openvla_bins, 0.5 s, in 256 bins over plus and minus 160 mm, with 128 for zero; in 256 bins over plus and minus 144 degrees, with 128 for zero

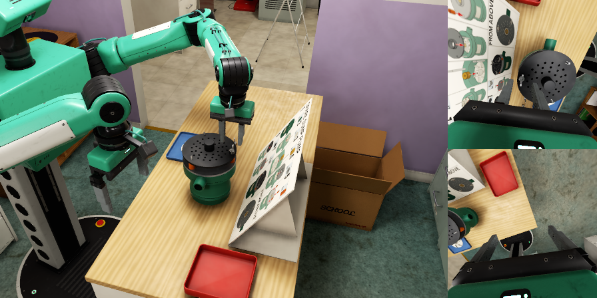R -202 79 783, 0 78 63, -45 56 -70, 110. L 22 -29 1063, -1 78 63, -96 -18 21, 40. Base. Camera 873, 1 -78 -63

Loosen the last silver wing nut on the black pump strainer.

128 128 128 128 128 128 255 129 148 144 128 128 127 92 128 128 128
